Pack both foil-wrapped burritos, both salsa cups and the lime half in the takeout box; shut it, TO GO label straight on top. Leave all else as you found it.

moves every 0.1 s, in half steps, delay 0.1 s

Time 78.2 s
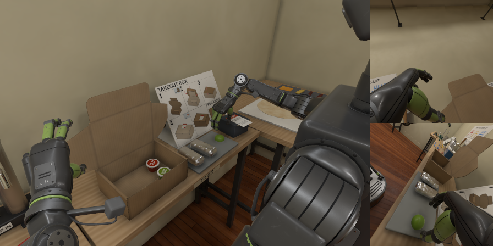C529 R546632478495600500420496440061t515509624i524584625m507585625r490540566l478539560e626597454 L438572348485535593531591471089t515505624i524401625m506401625r490460566l479461560e504629287

R500564500t500504500i500495500m500495500
R500554500t500504500i500495500m500495500
R500538500t500504500i500495500m500495500
R502518499t500504500i500495500m500495500
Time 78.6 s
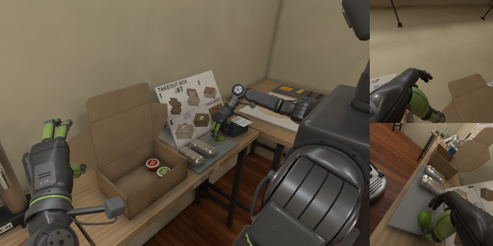C529 R545645478495600500420496440051t515513624i524579625m506579625r490540566l478539560e625601452 L438572348485535593531591471089t515505624i524401625m506401625r490460566l479461560e504629287

Rt500504500i500495500m500495500
Rt500504500i500495500m500495500
Rt500504500i500495500m500495500
Rt500504500i500495500m500495500
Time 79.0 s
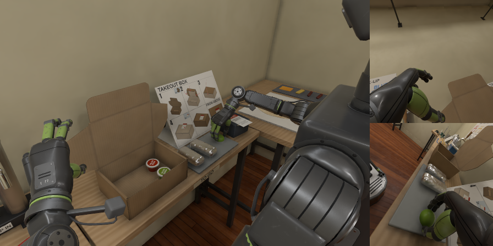C529 R545645478495600500420497440040t515518624i524573625m506573625r490540566l478539560e625601451 L438572348485535593531591471089t515505624i524401625m506401625r490460566l479461560e504629287

Rt500504500i500495500m500495500
Rt500499500i500495500m500495500
Rt500503500i500499500m500499500
R500496500t500508499i500499500m500498499r500501498l501500499
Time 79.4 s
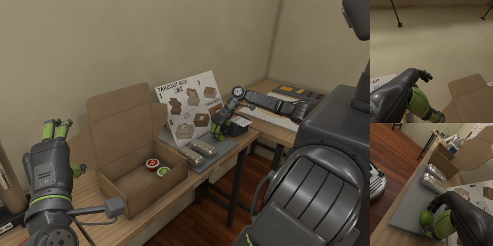C529 R545645478495600501420497440037t515517625i524569626m506569626r490540566l478539560e625601451 L438572348485535593531591471089t515505624i524401625m506401625r490460566l479461560e504629287

R499482498t501514498i499498499m500497498r500500497l501500497
R497464492i499496499m500495498
R482448471t501513498i499493499m500492498r500500497e499484510
R461438451500498500500i499492499r500500497l501500498
